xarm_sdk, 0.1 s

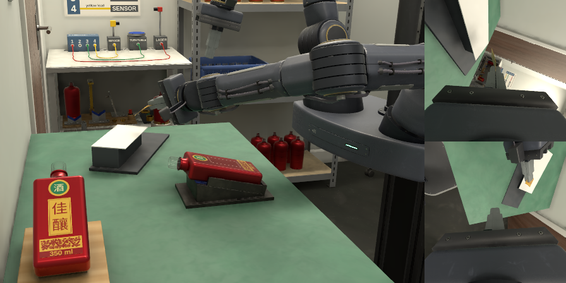R 378 -280 1068, 24 -6 -97, 94 -23 25, 0. L 545 -265 954, 24 -92 -30, 28 -23 93, 0. Base. Camera 1059 929 1291, -47 -82 -32, -87 49 2
right.set_servo_cartesian([378.0, -280.1, 1068.2, 165.7, -0.2, 76.1])
right.set_gripper_position(0)
left.set_servo_cartesian([544.6, -265.1, 954.3, 108.0, 11.9, 18.7])
left.set_gripper_position(0)
base.move(0.0, 0.0, 0.0)

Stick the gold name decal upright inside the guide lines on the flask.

right.set_servo_cartesian([378.0, -280.0, 1068.2, 165.7, -0.1, 76.1])
right.set_gripper_position(3)
left.set_servo_cartesian([543.6, -261.7, 954.7, 108.0, 11.9, 18.9])
base.move(0.0, -0.1, 0.0)
